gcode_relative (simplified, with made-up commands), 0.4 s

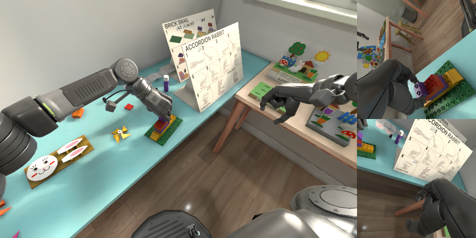R 300 -439 933, 0 1 -100, 100 0 0, 28, tips 15 17 124, 15 76 125, 6 44 74, -10 40 66, -21 39 60. L 488 -140 822, 21 -28 -94, 82 57 2, 14, tips 15 -26 124, 16 -65 125, 6 -45 63, -10 -42 57, -21 -41 52. Base. Camera 140 -34 1270, 56 -28 -78, -38 -92 6

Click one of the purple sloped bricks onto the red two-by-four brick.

T1 G91 G1 X-0.9 Y0.1 Z0.3
T2 G91 G1 X0.0 Y0.0 Z-6.4 A0.0 B0.0 C0.0 S0.0
T2 M100 (index) 0.6 0.6 -1.0
T2 M100 (ring) 0.0 -1.0 -0.9
